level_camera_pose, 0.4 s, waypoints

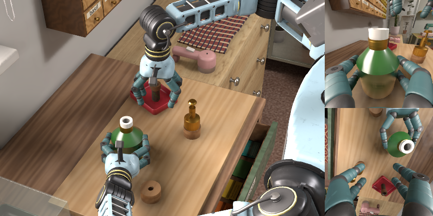R -32 890 1054, -4 100 0, -99 -4 12, 59, tips 18 -37 131, 19 38 131, -19 37 131, -19 -38 131. L -110 1001 1000, 9 16 98, 100 0 -9, 76, tips 19 44 131, 19 -48 131, -19 -48 131, -19 45 131. Camera 1073, -1 66 75, 100 2 0
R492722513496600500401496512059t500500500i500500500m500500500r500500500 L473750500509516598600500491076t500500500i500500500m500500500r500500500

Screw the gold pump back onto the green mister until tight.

R514730522500600500400500510059 L473750500509515598600500491061t500464493i500556484m500553484r500448484
